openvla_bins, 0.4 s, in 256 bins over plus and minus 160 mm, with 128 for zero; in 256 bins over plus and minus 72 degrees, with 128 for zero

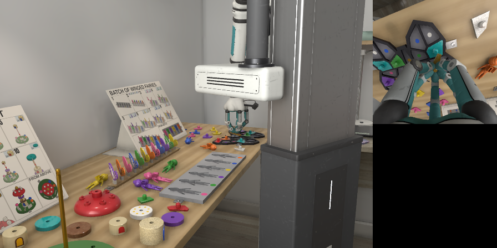R 220 27 1531, 1 98 21, -100 -1 10, 6, tips 0 -13 145, 13 -4 145, 6 9 145, -5 8 144, -10 -4 144. Base. Camera 407, -2 -98 -21

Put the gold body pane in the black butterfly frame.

160 124 163 127 84 118 0 128 128 128 128 127 127 129 129 128 128 128 128 128 128 128 128 128 128
